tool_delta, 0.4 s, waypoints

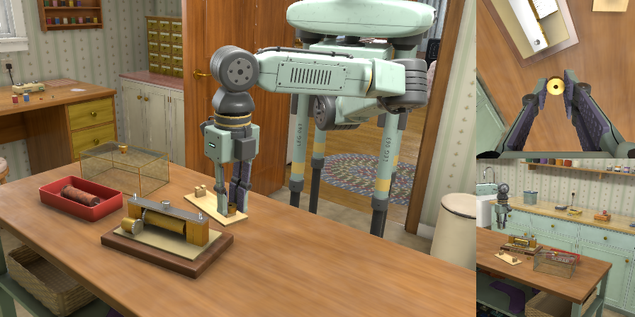R -6 357 693, -1 100 0, 78 1 62, 23. Base. Camera 1331, 1 36 93, 100 -2 0

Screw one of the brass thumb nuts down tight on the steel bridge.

R551474500499500477492
